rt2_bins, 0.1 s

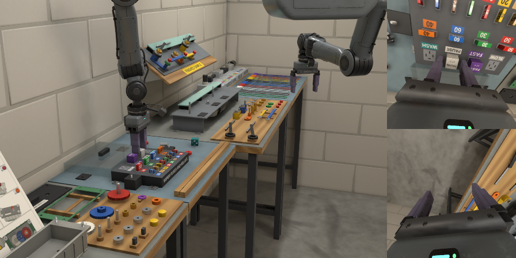R 504 -218 176, 0 0 -100, 0 100 0, 94. L 180 542 69, -1 -1 -100, -85 52 0, 42. Base. Camera -1393 677 610, 94 -20 -29, -21 -98 0

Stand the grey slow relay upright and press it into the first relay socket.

0 128 128 128 128 128 128 0 131 126 131 131 126 105 142 128 128 128
